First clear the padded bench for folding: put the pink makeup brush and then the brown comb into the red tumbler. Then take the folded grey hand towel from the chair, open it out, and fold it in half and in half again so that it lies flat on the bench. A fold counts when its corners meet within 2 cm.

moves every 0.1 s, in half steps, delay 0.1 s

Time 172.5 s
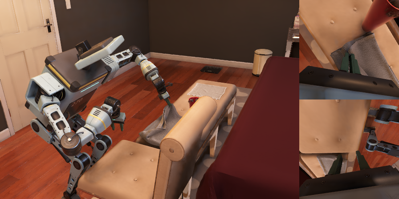C524 R446712620504595532402497520043e397687547 L530736744539591512530500404006e465641782

L477554523500498503500
L479552519498498504500
L485540513
L491524509
L495510503
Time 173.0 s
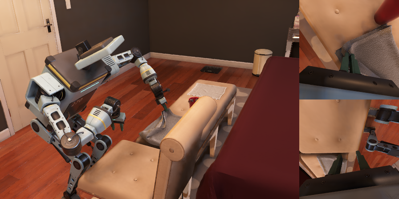C524 R446712620504595532402497520043e397687547 L524748749536593511530500405006e465644782

hold
hold
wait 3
L500500497
hold
hold
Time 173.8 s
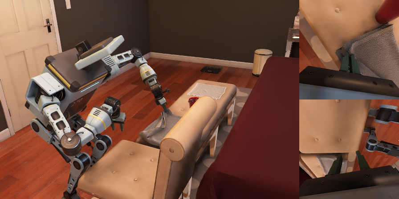C524 R446712620504595532402497520043e397687547 L524749749536593511530500405006e466644782

hold
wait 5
R514506510497498500496
R532512524496496498483
R554520542493494497500
R574528556490494497486
